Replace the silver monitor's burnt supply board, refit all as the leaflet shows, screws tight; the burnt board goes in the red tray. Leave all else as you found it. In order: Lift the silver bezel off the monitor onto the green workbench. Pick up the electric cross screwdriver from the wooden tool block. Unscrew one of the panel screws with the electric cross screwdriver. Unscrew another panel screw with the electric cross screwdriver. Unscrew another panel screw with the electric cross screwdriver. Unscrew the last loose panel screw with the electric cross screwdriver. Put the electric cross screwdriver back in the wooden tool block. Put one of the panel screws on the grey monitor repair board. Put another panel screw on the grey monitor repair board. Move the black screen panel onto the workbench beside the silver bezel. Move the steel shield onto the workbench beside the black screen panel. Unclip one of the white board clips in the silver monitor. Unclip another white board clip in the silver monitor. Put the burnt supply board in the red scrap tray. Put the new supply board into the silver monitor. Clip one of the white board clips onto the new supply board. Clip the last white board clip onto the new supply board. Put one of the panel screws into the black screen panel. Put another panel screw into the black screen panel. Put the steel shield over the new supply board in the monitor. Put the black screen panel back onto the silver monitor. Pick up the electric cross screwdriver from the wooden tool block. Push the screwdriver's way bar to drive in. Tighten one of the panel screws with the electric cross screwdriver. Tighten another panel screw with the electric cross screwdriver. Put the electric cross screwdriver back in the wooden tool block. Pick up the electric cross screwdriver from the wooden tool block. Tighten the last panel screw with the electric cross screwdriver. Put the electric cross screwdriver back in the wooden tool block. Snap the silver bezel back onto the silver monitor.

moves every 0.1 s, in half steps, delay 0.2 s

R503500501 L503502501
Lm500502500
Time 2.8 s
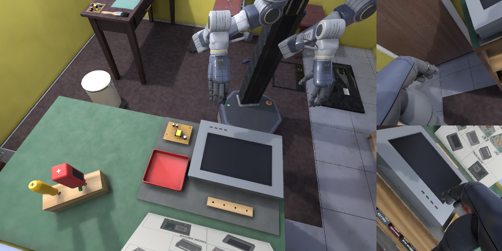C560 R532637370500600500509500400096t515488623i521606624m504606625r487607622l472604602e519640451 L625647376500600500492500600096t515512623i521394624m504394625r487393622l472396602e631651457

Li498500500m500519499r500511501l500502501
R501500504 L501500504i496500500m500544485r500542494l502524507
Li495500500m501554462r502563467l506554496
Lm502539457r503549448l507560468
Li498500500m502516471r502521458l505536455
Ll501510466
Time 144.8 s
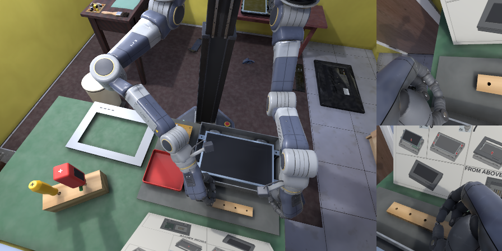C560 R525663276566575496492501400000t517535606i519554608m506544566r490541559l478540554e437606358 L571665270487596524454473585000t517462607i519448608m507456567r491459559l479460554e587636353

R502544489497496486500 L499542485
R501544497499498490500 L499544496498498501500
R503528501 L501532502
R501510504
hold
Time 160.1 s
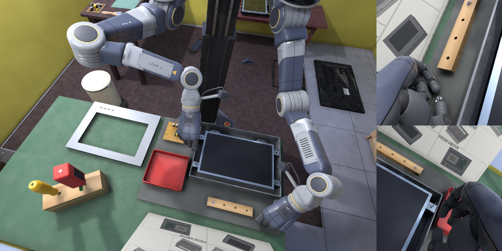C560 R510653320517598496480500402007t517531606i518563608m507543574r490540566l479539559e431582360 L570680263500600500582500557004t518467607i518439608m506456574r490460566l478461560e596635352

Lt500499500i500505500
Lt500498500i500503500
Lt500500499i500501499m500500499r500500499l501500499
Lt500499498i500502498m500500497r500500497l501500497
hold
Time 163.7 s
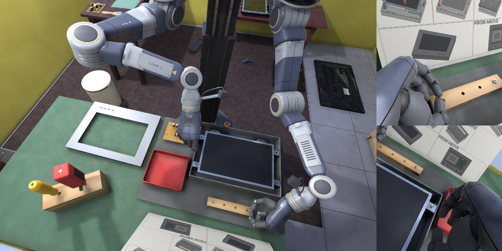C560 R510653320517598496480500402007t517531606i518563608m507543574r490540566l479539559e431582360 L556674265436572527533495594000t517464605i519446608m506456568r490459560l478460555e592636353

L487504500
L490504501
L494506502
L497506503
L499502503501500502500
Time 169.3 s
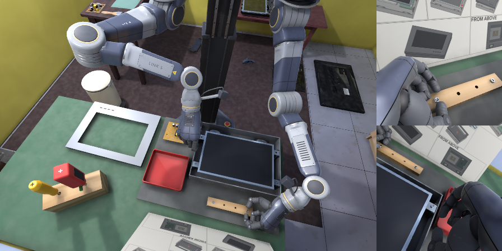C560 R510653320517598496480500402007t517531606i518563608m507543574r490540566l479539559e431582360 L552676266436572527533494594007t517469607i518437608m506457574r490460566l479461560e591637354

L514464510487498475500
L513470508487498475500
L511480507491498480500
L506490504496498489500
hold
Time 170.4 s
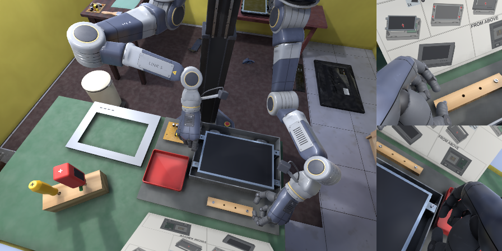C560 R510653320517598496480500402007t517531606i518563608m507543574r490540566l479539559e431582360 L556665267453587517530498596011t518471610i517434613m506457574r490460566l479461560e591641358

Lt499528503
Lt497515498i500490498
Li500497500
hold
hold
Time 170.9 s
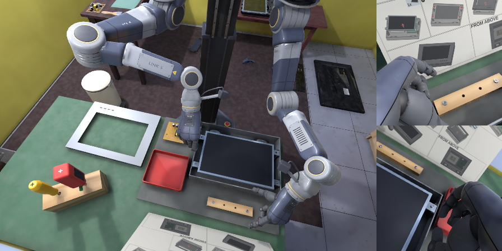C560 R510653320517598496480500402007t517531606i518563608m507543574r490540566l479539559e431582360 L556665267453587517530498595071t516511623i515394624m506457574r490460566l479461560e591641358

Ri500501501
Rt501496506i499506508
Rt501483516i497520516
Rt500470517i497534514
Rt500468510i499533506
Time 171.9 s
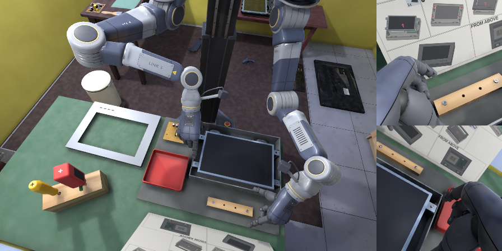C560 R510653320517598496480500402070t516490624i515605624m507543574r490540566l479539559e431582360 L556665267453587517530498595071t515512623i515396624m506457574r490460566l479461560e591641358

Rt500499500
Rt500511502i500494502 L506498511499500498500t500488502i500507501
Rt500517502i500489502 L524490532497498492500t500483502i500512501
Rt500514501i500488501 L542484553495498487500t500485501i500511500
Ri500489500 L555478570494498483500t500490500i500506499
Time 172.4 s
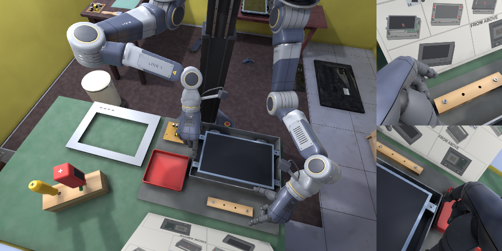C560 R510653320517598497480500402065t515493624i515602625m507543574r490540566l479539559e431582360 L558664269454587516529498596061t515506624i515402626m506457574r490460566l479461560e592642359

Ri500490499 L563476580493496481500t500490499i500508499
Rt500502498i500489500 L566476583494496479500t500489500i500511500
Rt500508499i500489500 L565476581494496479500t500495500i500511500
Rt500511500i500495500 L563476581494496479500t500497500i500505500
Rt500502500i500498500 L559478575495498481500t500500499
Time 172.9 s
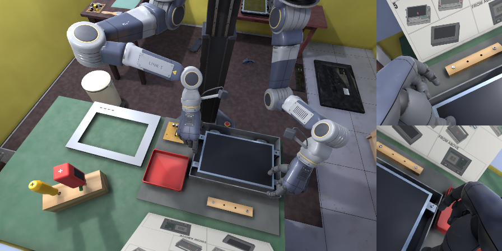C560 R510653321517598496480500402042t515506624i515582625m507543574r490540566l479539559e431582360 L574658288469595508525500597033t515486624i515419625m506457574r490460566l479461560e595651372

Rt501512499i501486498m500500499r500500498l500501499 L548482562496498484500t501489498i501511498m500500498r500500498l500500499
Rt500503500i500498500m499500500r499500500l500500501 L535488543499498490500t500501500i500501500m500499500r500499500l500501500
Rt499500500i500501500r500500501l500500501 L518496521501500496500t500501501m500500501
Rt500498501i499506501m500500501r500500501 Lr500500501l500500501
hold
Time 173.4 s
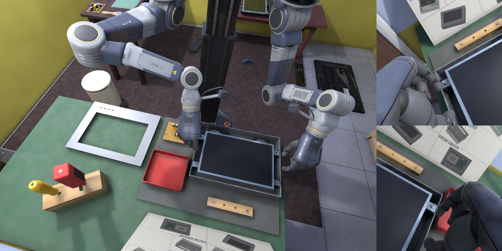C560 R510653321517598496480500402026t515518624i516573625m506543573r490540566l479539559e431582360 L587653304482598503522501598026t515482624i515426625m506456573r490460565l479461559e597656382

Rt500501500
R501510504 L497508503
R506532504 L496530506499500498500
R510552503501502502500e517528483 L493550505e495504515
R509560501e518532485 L495560504e493510534
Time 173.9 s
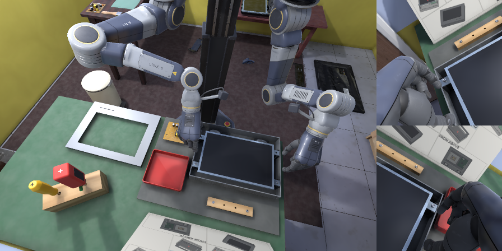C560 R510654321517598496480500402029t515516625i515577626m506543574r490540566l479539560e432583360 L587654304483598504523500597029t515484625i515423625m506457575r490460566l478461560e597656383

R509554501e513530489 L493554505
R515534499 L486534507
R519516500 L479516507
R521506499 L479506507
R520504497 L479504507
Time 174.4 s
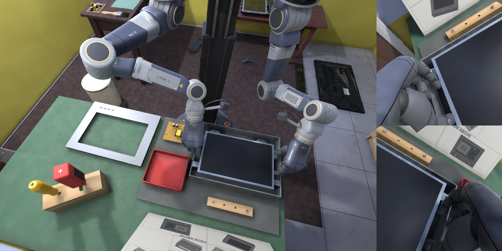C560 R514666320517599497479500402029t514516625i515577626m506543574r490540566l479539560e436591356 L584666305483599504522500597029t514484625i515423625m506457575r490460566l478461560e594659391

R516502498t504500500 L481504505
Ri502501500 Lt505500500
Rt506501500 Lt506500500i503500500
Rt507501500i503501500 Lt507500500
Rt508501500
Lt508500501i503501501
Rt509501501i504501501 Lt509500501i504501501
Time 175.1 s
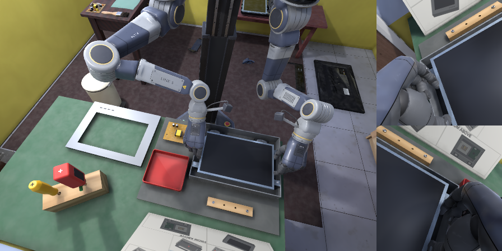C560 R515667320515599496478500403029t511516624i514577625m506543574r490540566l479539560e439592354 L583666305484599503521500598029t512483624i513422625m506457574r490460566l478461560e593659392

Rt510501501
Lt510500500
Rt511501501 Lt510500500i504501500
R517498500i504501501 L481500507t510500500
R517486500t511501500 L481490507t511500500i504501500
R518476502t512501500 L481478507
R518464502i504500500e505478496 L481468507t512500500
R518466502t512501500e505478496 L479470507i504502500
R518478502t513500500e505484496 L479482507t512501501
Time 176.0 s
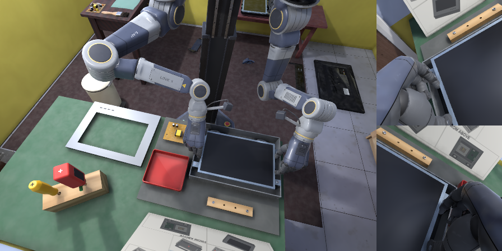C560 R514664320515599497478500403029t513517624i515578626m506543574r490540566l479539560e438591355 L584663305484599503520500598029t513483624i514422625m506457575r490460566l478461560e594659391

Re503494497 Lt513500501i505502501
Rt514500500
Ri504499500 Lt513500500
Rt515500499
hold
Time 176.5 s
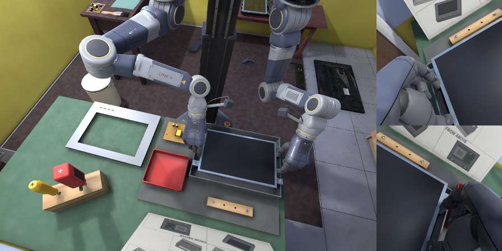C560 R514661320515599497478500403028t513517624i515578625m506543574r490540566l479539560e438588355 L584660305484599503520500598029t514484625i515423626m506457575r490460566l478461560e595658388

Rt515499499i503499500e503524501
Re493560511
Rt515500500e492582518 Lt513500500i503501500
Re495590523 Lt513500499
Rt516500501i503499501e503590526
Re510588528 Lt514499499
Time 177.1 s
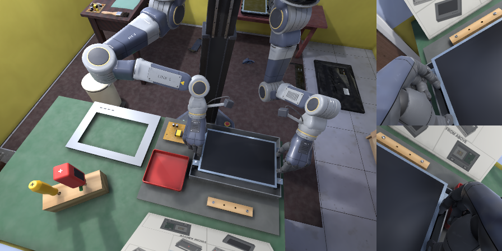C560 R514661320515599497478500403029t514516624i515577625m506543574r490540566l479539560e435599358 L584660305485599503520500598029t514484625i515423626m506457575r490460566l478461560e595658389

R520496503t517500500e519588529 Lt514499500i504501500
Re523584530
Re530580532
R520496501t517501500e537578533
Re543574536 Lt515499500i503501500
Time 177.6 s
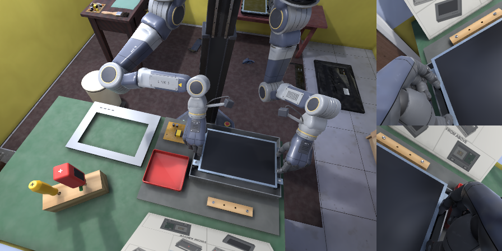C560 R514661320515599497478501403029t514516624i515577626m506543574r490540566l479539560e437622367 L584660305485599503521500598029t514484624i515423625m506457575r490460566l478461560e595658388

Re547568536
Rt518502499e551562535
Ri502500500e555556534
Re556552533
Re558546530 Lt516499500i503502500
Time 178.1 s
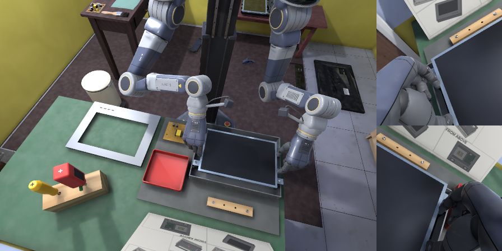C560 R514660319515599497478501402029t514516625i515577626m506543574r490540566l479539560e447641378 L584660305485599503521500598029t514484624i515423625m506457575r490460566l478461560e595658389

Rt519501499e557538528
Ri503500500e554530527
R513498506e548526527 L469500509
R485500512t519502499 L444500516
R455500518i502500500 L414500522t517499500
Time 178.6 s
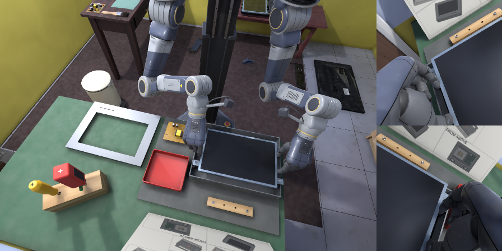C560 R514660319515599497478501402029t514516624i515577626m506543574r490540566l479539560e461653389 L584660305485599503521500598029t514484624i515423625m506457575r490460566l478461560e595658388

R433498522t519502499 L391498527t517499499
R420498526 L377498531
R418498527t520501499 L374500533
R420498526 L376500534
R420500526 L378500533
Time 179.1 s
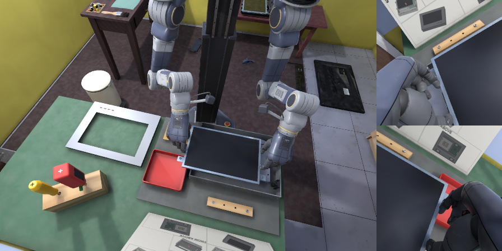C560 R497660323515599497478500402029t514517624i515578625m506543574r490540566l479539560e466659406 L567660308485599504521500598029t514484624i515423625m506457575r490460566l478461560e591659391

R420500525 L376500534t518499500i503502500
R420500525 L376498534
R420500525499498496500 L376498534
R420500525 L376498534
R420500525e474498499 L379498535
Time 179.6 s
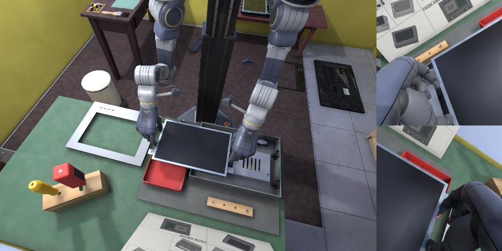C560 R469660330515599497478500402029t514516624i515577625m506543574r490540566l479539560e473661416 L539660314485599504521500598029t514484624i515423625m506457575r490460566l478461560e587659389

R421500522i503499500e465496498 L379496535499504504500t518498499
R421498522e461494497 L379496535
R421498522e457492498 L379496537
R421500522t519501499e453490500 L379496537
R423500521t518501500 L379496537
